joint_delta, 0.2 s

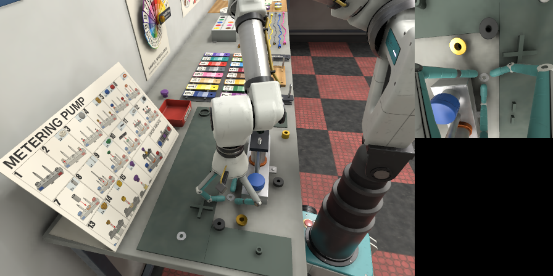R joints 118 -14 -117 111 103 -53 142, 352 220 -25, 0 0 -100, 90 -44 0, 30, tips 0 -21 167, 19 10 167, -19 11 167. Torso joints 307. Base. Camera 236 583 550, 31 -68 -66, -93 -36 -7

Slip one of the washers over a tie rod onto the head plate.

R500499499500499500501492t500504501i496498500m504498500
